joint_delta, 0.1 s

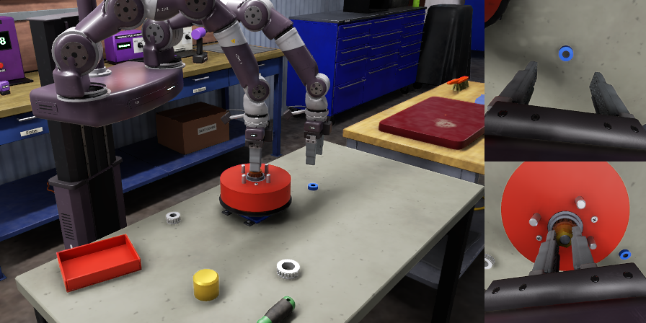R joints -33 52 20 81 0 27 18, 432 50 143, -1 0 -100, -25 97 0, 22. L joints 7 64 17 62 0 36 -7, 553 246 116, 1 0 -100, 0 100 0, 80. Torso joints 907. Base. Camera 869 -1058 668, -36 84 -40, 92 39 -1

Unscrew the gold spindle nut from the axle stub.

R502499503498506501228478 B500500500
